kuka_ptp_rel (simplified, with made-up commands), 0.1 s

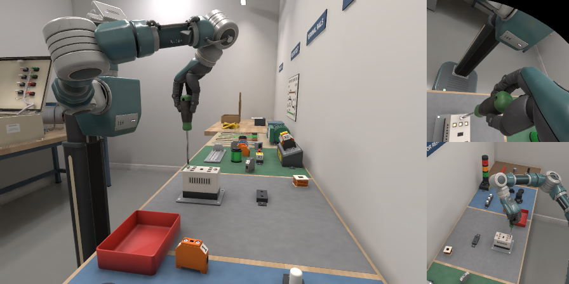R joints 110 42 -91 88 144 -111 -100, 432 -134 269, -1 4 -100, -93 36 2, 25, tips 15 27 124, 24 67 125, 6 66 125, -11 43 56, -22 42 51. Torso joints 598. Base. Camera 713 -770 302, -30 94 -19, 95 30 0

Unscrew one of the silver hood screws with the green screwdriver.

PTP_REL {A1 0.01, A2 -0.10, A3 0.01, A4 -0.04, A5 0.02, A6 -0.17, A7 -0.01}
GRIP(9.4)
